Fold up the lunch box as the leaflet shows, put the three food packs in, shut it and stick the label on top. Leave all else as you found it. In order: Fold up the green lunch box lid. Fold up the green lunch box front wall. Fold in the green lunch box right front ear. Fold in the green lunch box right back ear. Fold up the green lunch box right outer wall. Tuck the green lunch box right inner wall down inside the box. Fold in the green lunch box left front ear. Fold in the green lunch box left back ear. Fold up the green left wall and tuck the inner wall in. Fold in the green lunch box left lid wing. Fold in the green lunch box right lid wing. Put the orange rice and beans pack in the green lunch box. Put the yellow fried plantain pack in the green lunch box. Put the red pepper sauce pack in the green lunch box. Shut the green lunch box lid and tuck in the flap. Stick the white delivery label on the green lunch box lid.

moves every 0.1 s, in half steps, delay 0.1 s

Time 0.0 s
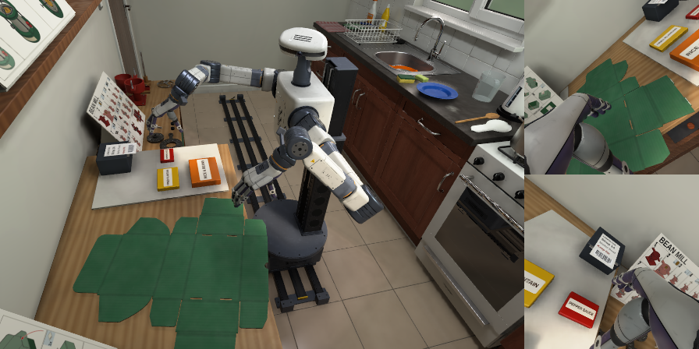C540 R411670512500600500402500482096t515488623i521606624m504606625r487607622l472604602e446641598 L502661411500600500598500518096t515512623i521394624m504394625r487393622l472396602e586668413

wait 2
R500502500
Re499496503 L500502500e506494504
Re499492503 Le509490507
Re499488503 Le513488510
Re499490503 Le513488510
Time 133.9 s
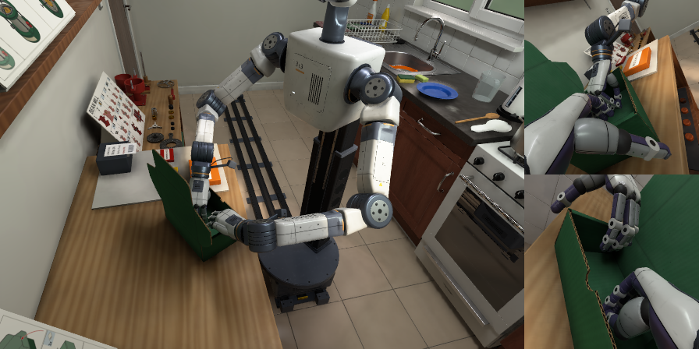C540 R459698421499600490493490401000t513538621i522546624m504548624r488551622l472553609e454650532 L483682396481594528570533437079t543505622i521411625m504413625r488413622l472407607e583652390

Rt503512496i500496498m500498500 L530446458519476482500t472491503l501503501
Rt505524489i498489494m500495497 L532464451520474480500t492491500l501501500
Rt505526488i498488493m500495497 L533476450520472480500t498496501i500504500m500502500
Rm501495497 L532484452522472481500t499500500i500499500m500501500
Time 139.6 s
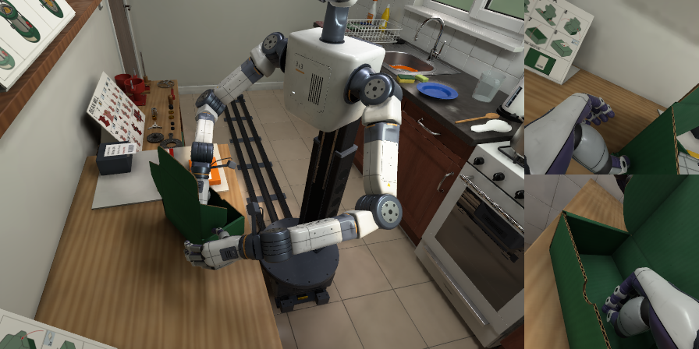C540 R459698421499600490493490401000t512543620i520545623m504548623r488551622l472553609e454650532 L467669376445547569578500563065t516494624i521414625m504414625r488413622l473410609e587653391

hold
Lt500499500
L501498510501496498500t500496500i500505500m500505500r500505500l500507501
L507490529501492498500t499496500
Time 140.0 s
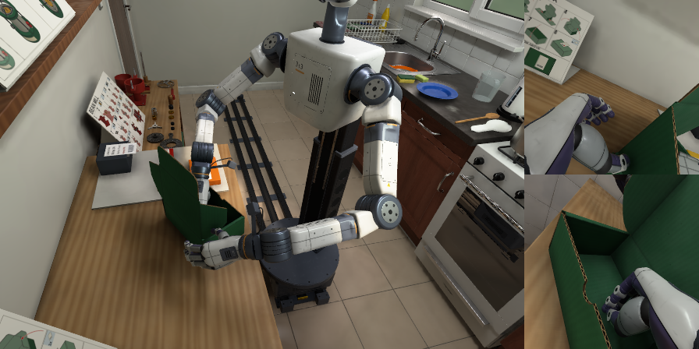C540 R459698421499599490493490401000t512543620i520545623m504548623r488551622l472553609e454650532 L466670376445547569578500563064t516493625i521414625m504414625r488413622l473410609e587653391

Rt506520490i499489494m500495497 L510480543500490500500t500496500i500505500m500505500r500505500l500506500
Rt505512495i500494497m500497499 L504474541502492501500t502497500i500505500m500505500r500505500l500504500
Rt503504498i501498499m500500501 L494472534502494501500t503497500i500505500m500505500r500505500l500504500
Rt502495501i501503501m500502502 L481468528t503497500i500505500m500505500r500505500l500505500
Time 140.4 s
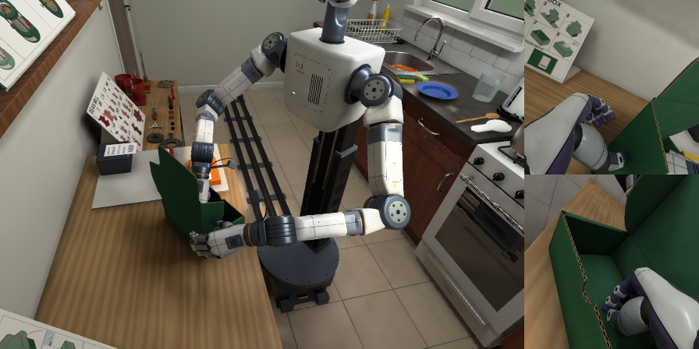C540 R459698421499599490493490401000t512543620i521545623m503548623r488551622l472553609e454650532 L468666383441547566574500567052t512486624i521420625m504419625r488418622l473418609e593653391

Rt501492502i501505502m499503502 L474466528t503496500i500505500m500505500r500505500
Rt502499500i500502501m500502501 L471470529t502496500i500505500m500505500r500505500l500504500
Rt504513495i499495497m500498499 L474482526i500505500m500505500r499505500l500504500
Rt506525488i498488493m501494497 L477494516t502496500i500505500m500505500r499505500l500504500
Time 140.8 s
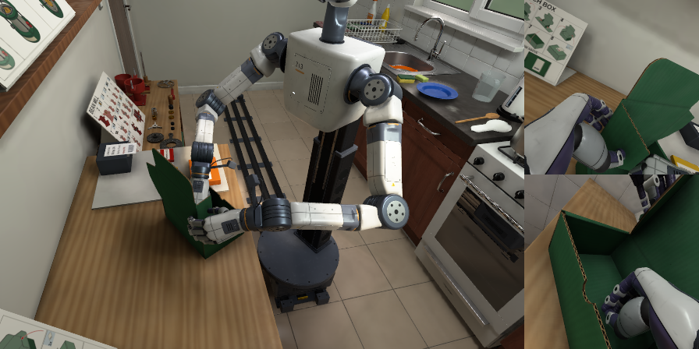C540 R459698421499599490493490401000t512540621i522545623m504548623r488551622l472553609e454650532 L465659389440547565574500568042t513482624i521426625m504426625r488425622l473423609e591653391

Rt506525488i498487493 L480500508t502501500i500499500m500505500r500505500l500504500
L481502507i500499500m500505500r500505500l500505500
L482502505t502500500i500501500m499500500r500505500l500506500
Ri499487493m501493497 L484504502t502491499i500506499m500500499r500504500
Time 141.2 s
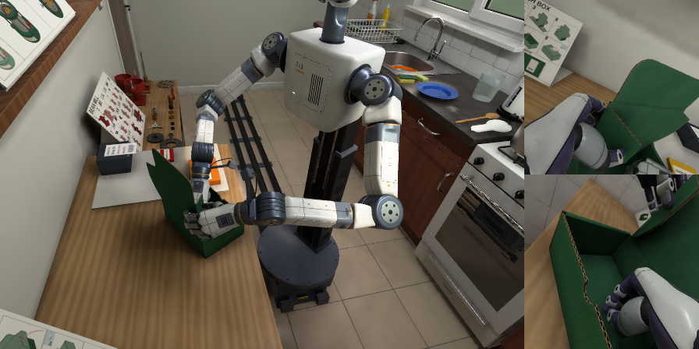C540 R459698421499599490493490401000t511544619i520545623m503548623r488551622l472553609e454650532 L461658392440547565574500568038t513482624i521427625m504431625r487431622l472429609e588654391

Rt507522490 L487504498m500500499
L487502498
Rt506518491i499489495m501495498 L488502500t501494499i500503500m500502500l500501500
Rt504510495i500494497m501497499 L491502499t501493499i500503500m500502500r500502499
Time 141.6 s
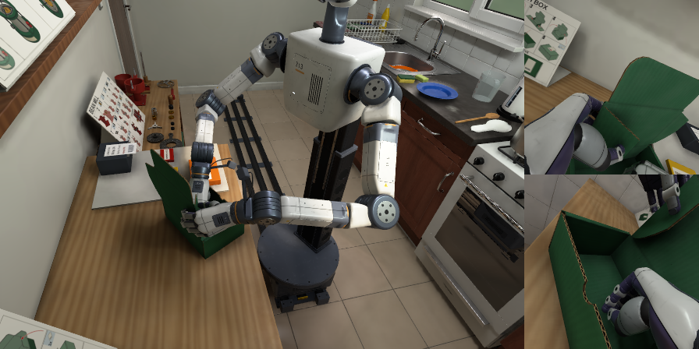C540 R459698421499599490493490401000t512545620i521544623m503548623r488551622l472553609e454650532 L459658392440547565574500568030t515477624i521432625m504431625r487434622l472433609e585654392

Rt503502499i501499500m501499501 Lt501493499i500504500m500503500l500501500
Rt502493502i502503502m500501502 Lt501492499i500505499m500503500l500502500
Rt501490503i500506503m500503503 Lt501491499i500506499m500503500l500503500
R497502498500500500500t501492502i501506503 Lt501491498i500507498m500503499
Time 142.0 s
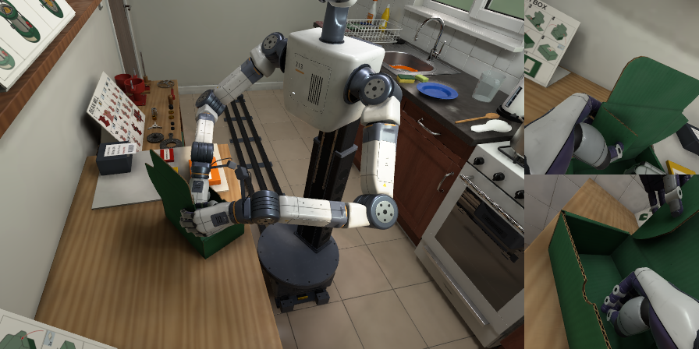C540 R459698421499599490493490401000t512541621i522544623m503548623r488551622l472553609e454650532 L458658392440547565573500568022t515472623i521435625m504435625r487436621l472435609e585654392

Lt501491498i500508498m500504499l500503500
Rt501495501 Lt500491498i500508498m500504499
Lt500491498l500502500
Rt501499501i499500500m500501501 Lt500491498i499507499m500503500r500501500l500502500
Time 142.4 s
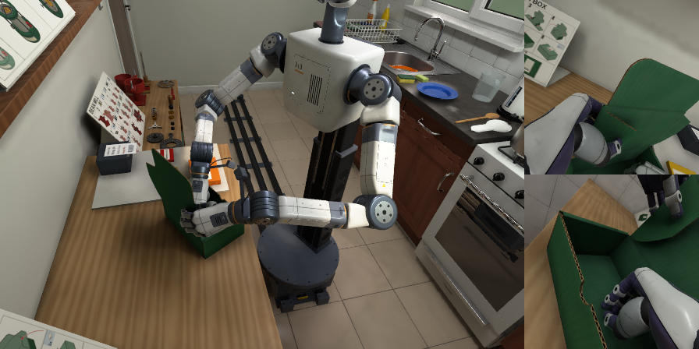C540 R458698420499599490493490401000t513536622i523550625m504549625r488551622l472553609e454650532 L458658392440547565573500568012t516466622i521440624m504438624r487436621l472438609e585654392

R502508501t502509498i498494498m500498499 Lt500493498m500503500l500503500
R502516504503500499500t503521492i498487494m501495497 L497502498i499507498m500503500
R503528507504500498500t505530486i498483491m501492495 L494502498t500492497i500508497m500504499l500503500
R502528508 Lt501488496i500509497m500504499r500501500
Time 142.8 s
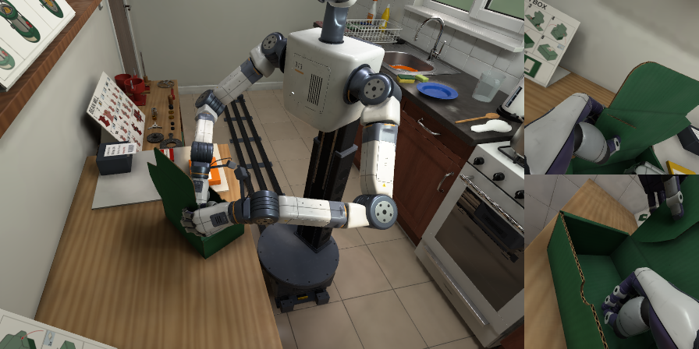C540 R458698420499599490493490401000t514540621i523547625m504548624r488551622l472553609e454650532 L458658392440547565573500568006t515463622i520443624m504441624r487437621l472441609e585654392

Rt505521490i495489494 Lt501486495i500509497
Ri498487493 Lt502484494i500511496m500505498l501501500
R497526508t507520490 Lt502483494i499512496m501506498r500502500l501502500
hold
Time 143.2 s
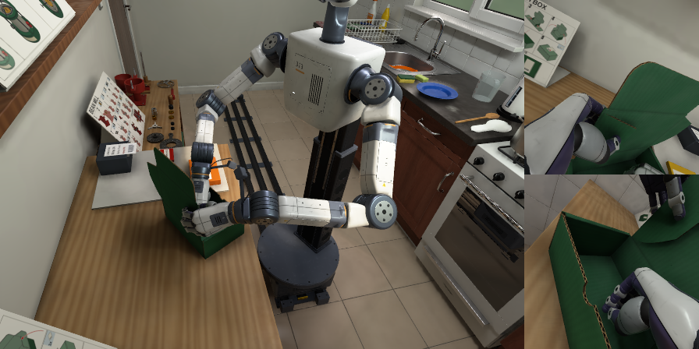C540 R459698420499599489493489401000t512546619i521545623m503549623r488551622l472553609e454650532 L458658392440547565573500568005t515462622i521443624m504442624r487438621l472442609e584654392

Ri498487493 Lt502481493i499513495m501506498l500502500
Rt505516491i498489495m501493498 L496504499t502480491i500514494m500507497r500502500l500502499
R500526507506500499500t504509495i499494497m501496499 Lt502478491i500516494m500509497l500503499
Rt503501498i501498499m501498500 Lt502477490i499517493r500502499
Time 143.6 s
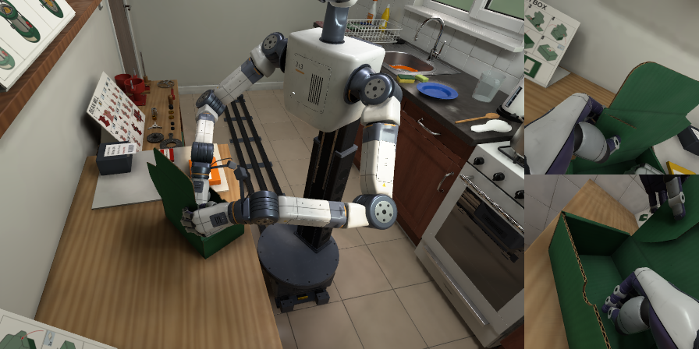C540 R459698420499599489493489401000t512546619i520544623m503549623r488551622l472553609e454650532 L458658392440547565573500568004t515462622i521444624m504443624r487440621l472444609e584654392

Rt502493501i502503501m501500501 Lt502476489m500509496r500503499
R500506512t501490502i501506503m499504503r500502500l499502501 Lt501486495i498509497m500504498r500501500l500501500
R498462521504498498500t500480504i503518506m499513504r500509501l498512503 L493504503t500498500i500500499m500500499r500499501l500499500
R495418523501496498500t500470504i503534505m498527504r499527501l498525502 L496504502t500502500i500497500m500497500r500496501l500498500
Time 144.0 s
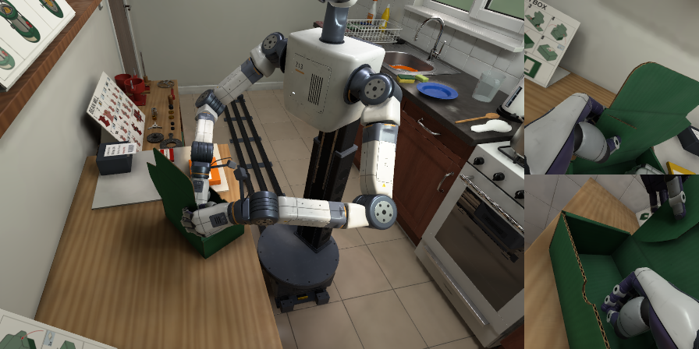C540 R459698422499600492493492401000t512540620i523548625m503551625r488552622l472554610e454650532 L457658392440546565573500568004t515463623i521444625m504444625r487442620l472444609e584654392

R491386521500496500500t500469502i502537502m500533501r500530500l500529500 L502504501t500503500i501496500m500496500r500494500l500496500
R484392532499496494500i499526499m501525499l501520499 L512502496t500509500i501490500m500491500r500490500l499488500
R464414548498494484500t501489500i498516498m502514498r501511499l501513498 L517500492t500518500i500482500m500485500r500490500l500482500
R437442567496492473500t501497500i498508497r500507499l502506498 L519500489t499520500i500481499m500486500r500489501l500487500
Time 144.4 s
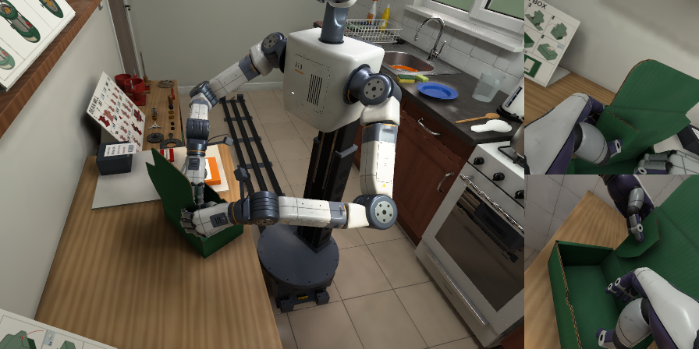C540 R455675429504599491496491400063t513507623i524585628m503585626r488583622l471585611e447640539 L459658391440547565573500568024t515473624i522433625m504434625r487432621l472433610e586654391

R421466577496492466500i498504498 L520500487t499517500i499490500l501489500
R414484584495492461500i499500498l501503499 L525500480t500512500i499498501m500496501
R412490583493492460500t501500501l499504499 L532500473t500504500i499503501r500498500l500497500
R413490582493492460500t501501501i499499499m500500499 L542500465t501496501
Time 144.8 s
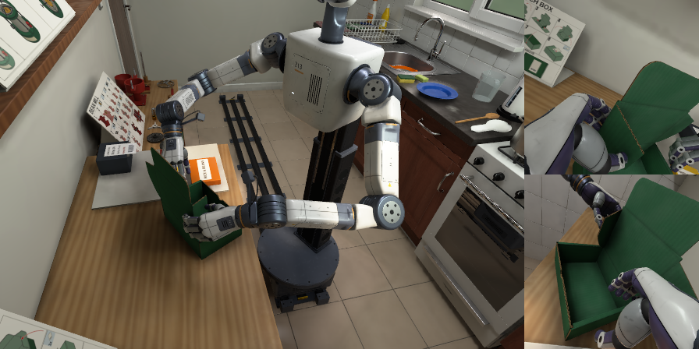C540 R442671443526596488499488401066t514506623i522587626m504587626r487587621l473587610e445635551 L463658388440547565573500568051t514490624i521423625m504425625r487425622l473422610e589653391

R415490578493492460500l500501500 L549500458t500492501
R424492560494498462500 L557504475495502497500t500492501
R434500528494510465500 L566512517482508491500
R447506497496520469500 L573514557470514487500t500498500
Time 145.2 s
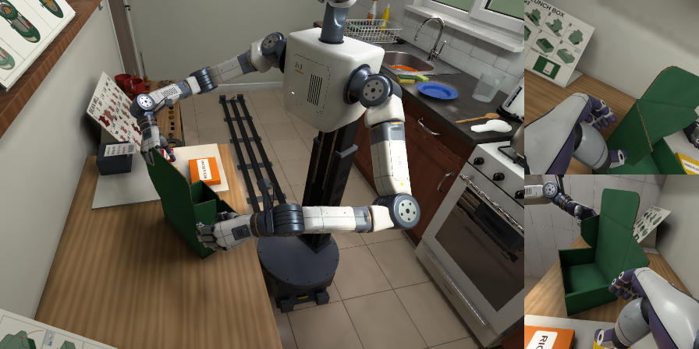C540 R426668457551584484497483401065t515507624i521587625m504587625r487587621l473589609e445634556 L474659382441550564574501567043t515483625i521425625m504424626r487424622l472423610e598650389

R458508473498528475500 L576518574467518485500
R464510460498532477500 L569518574467518485500
R465512455498532477500e500508471 L553516568468516484500
R465514455498532477500 L529516565469516482500
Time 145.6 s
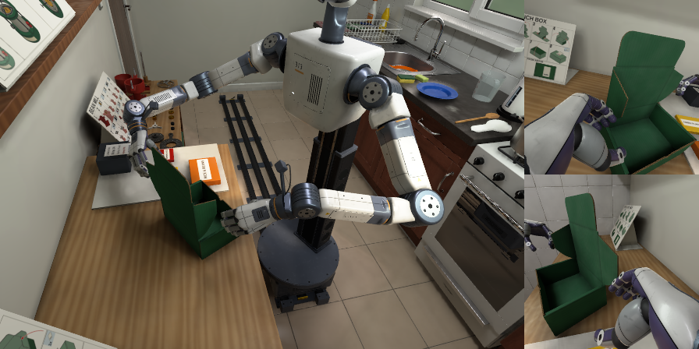C540 R418669451562573471475483405064t515507624i521587625m504587625r487587621l473589609e446637550 L489663396454569556581508557042t515482625i521425625m504424626r487424622l472423610e612646388

R464512457498532477500 L498514558470514480500
R465512458498532477500 L473510552470514480500
R465512458498534477500 L460508550468514479500
R465512458498534477500 L455510547468512479500
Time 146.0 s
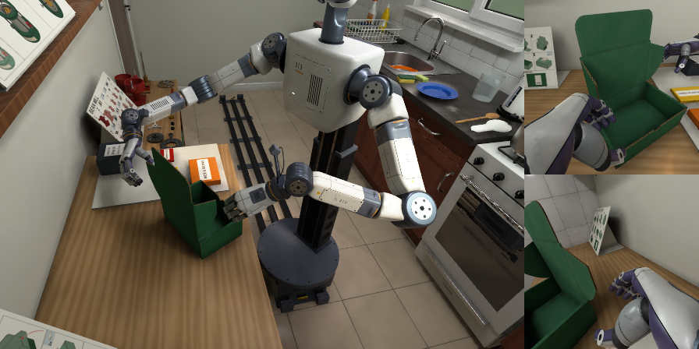C540 R410671440565561454449489414064t515507624i521587625m504587625r487587621l473589609e446639542 L488667409472587541588507546042t515482625i521425625m504424626r487424622l472423610e603648387

R466512456498534477500 L454514549468512479500
R473512454498530477500 L448522540468514479500
R486512445499524480500 L434538528471514479500
R507508435498512484500 L424554514474514481500
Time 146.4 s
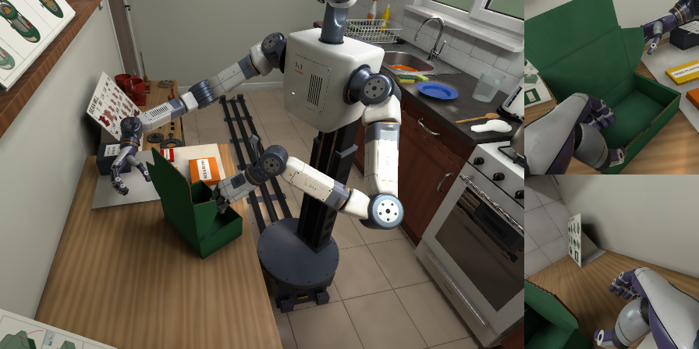C540 R405673432563550441433497426064t515507624i521587625m504587625r487587621l473589609e447641537 L479670416486596524593504538042t515482625i521425625m504424626r487424622l472423610e587650388

R533504428498494492500 L422572502481512485500
R544502440499486497500 L436588492488508490500
R529500466 L463602490493504496500
L487596494
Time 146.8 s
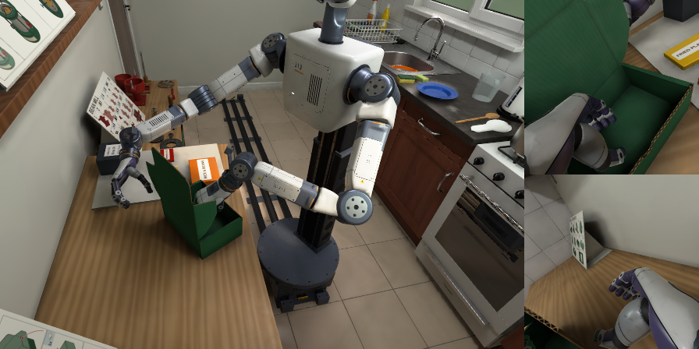C540 R410674419568546443435501424064t515507624i521587625m504587625r487587621l473589609e449642525 L465686415498599513595498531042t515482625i521425625m504424626r487424622l472423610e569652393

R502498501 L498576499e512516515
L502548501
L501522498
L506520499
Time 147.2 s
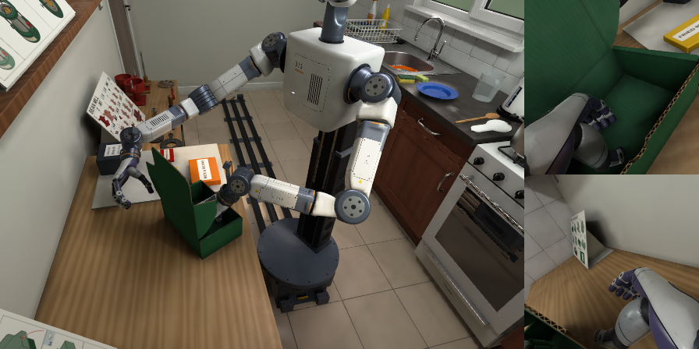C540 R411673419567547443435500424064t515507624i521587625m504587625r487587621l473589609e449641524 L464698415497599512595500530041t515482624i521425625m504427624r487424622l472423610e569655396

hold
Lm500497502
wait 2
R497502498 Lm500496503
R495504497
hold
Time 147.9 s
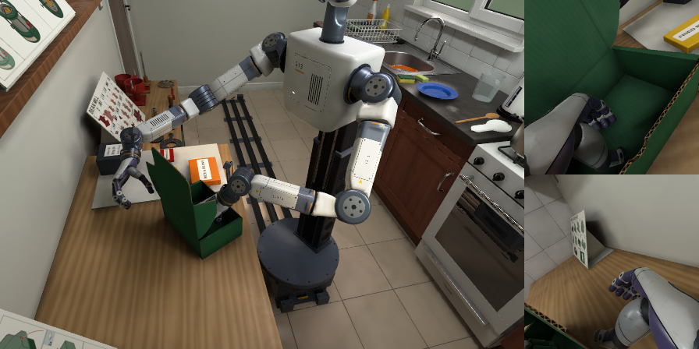C540 R411673419567547443435500424064t515507624i521587625m504587625r487587621l473589609e449641524 L464698415496599511595500530041t515482624i521425625m504427624r487424622l472423610e569655396

Lm499495503
hold
Lm499494503
R497502501 Lm499494504
R498502511500502500500 Lm500493504
R501502524500504500500e496506543
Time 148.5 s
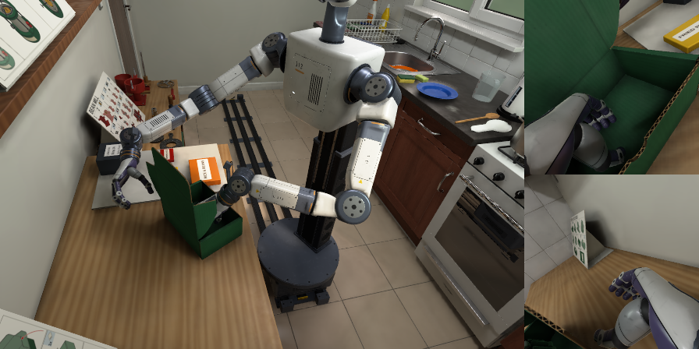C540 R411673419567547443435500424064t515507624i521587625m504587625r487587621l473589609e449641524 L464698415496599511595501530041t515482624i521425625m504427624r487424622l472423610e570655396

R506504530500506500500 L506520499
R515502529500506500500 Lm499492504
R523506523501506498500 Lm499491504
R527504518501506498500t500497500
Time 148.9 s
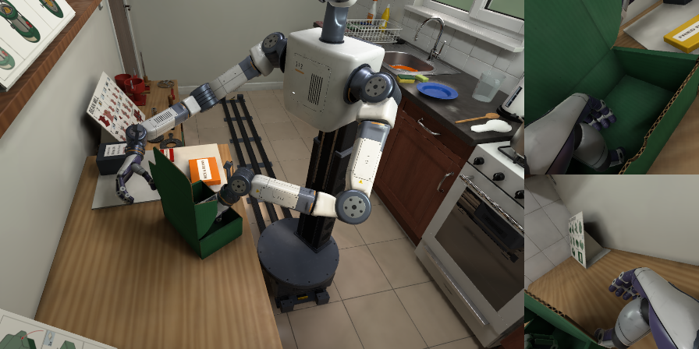C540 R413674425565547440432500427062t515510624i521587625m504587625r487587621l473589609e449644536 L464698415496599511595501530041t515482624i521425625m504427625r487424622l472423610e570655396

R528500511500506500500
R532494506500506500500t501494500 Lm500490504
R533488500500506500500t502493500 Lm500489504
R531484496501506498500t504492500
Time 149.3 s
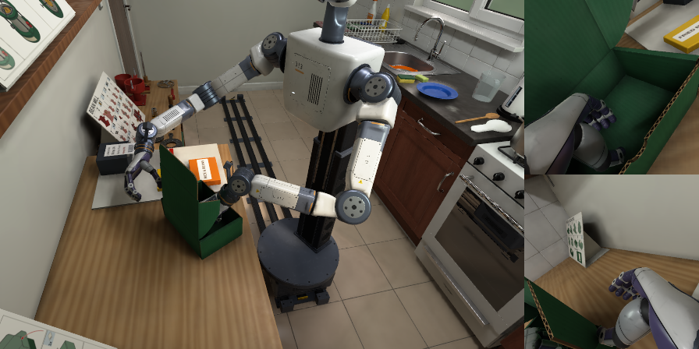C540 R418673427562547437429500430060t512512624i521587625m504587625r487587621l473589609e450645543 L464698415496599511595501530041t515482624i521425625m504427625r487424622l472423610e570655396

R522488495t504492500 Lm499488504
R511496495t505492500
R501500496498500499500 Lm499487503
R499502494
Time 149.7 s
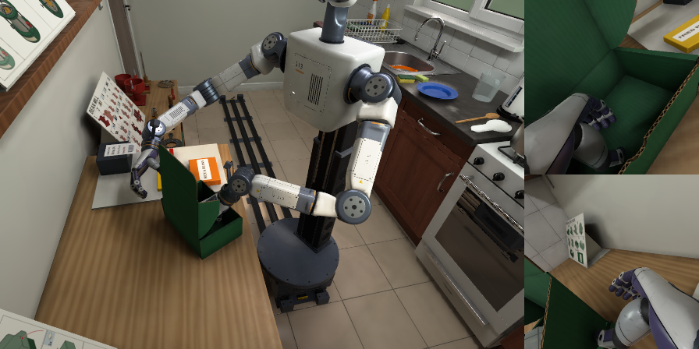C540 R422671427560547436427500432066t514506624i521587625m504587625r487587621l473589609e450644547 L464697415496599511595501530041t515482624i521425625m504427625r487424622l472423610e570655396

Rt504496500
R505498496t501503500i500495500m500495500r500495500l500497500 Lm500487504
R513490499501502498500t500505500 Lm500487504
R523482498t500505500i500495500m500495500r500495500l500497500 Lm500486504
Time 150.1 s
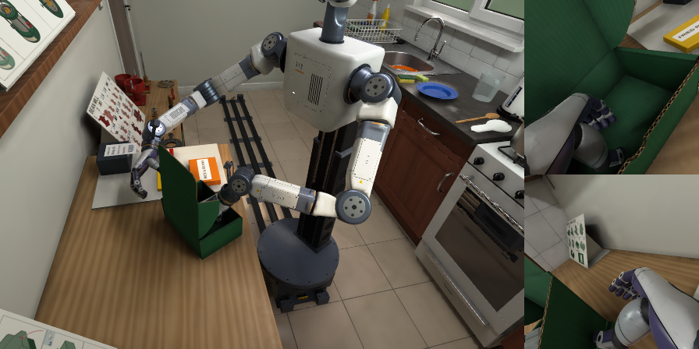C540 R423670427560547436427500432066t515505624i521586625m504586625r487587621l473588609e450644547 L464698415496599511595501530041t515482624i521425625m504426625r487424622l472423610e570655396

R527476496500504500500t501505500i500495500m500495500r500495500l500496500
R528472490500504500500t502504500i500495500m500495500r500495500l500496500e485474516
R525468480500504500500t502504500i500495500m500495500r500495500l500496500
R525466473t502504500i500495500m500495500r500495500l500497500 Lm500486504
